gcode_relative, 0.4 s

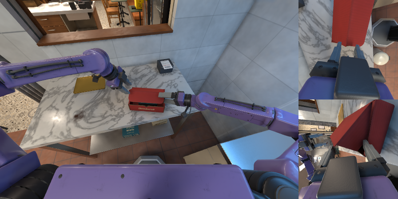R 467 -84 129, 34 87 -34, 19 -42 -89, 90. L 480 119 207, 18 -35 -92, -97 11 -24, 42. Base. Head 0 55. Camera 119 2 613, 57 0 -82, 0 -100 0

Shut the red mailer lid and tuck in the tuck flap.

T1 G91 G1 X0.0 Y0.0 Z0.0 A0.0 B0.0 C0.0 S92.9
T2 G91 G1 X-18.8 Y-60.5 Z2.7 A4.5 B-14.1 C3.9 S50.3
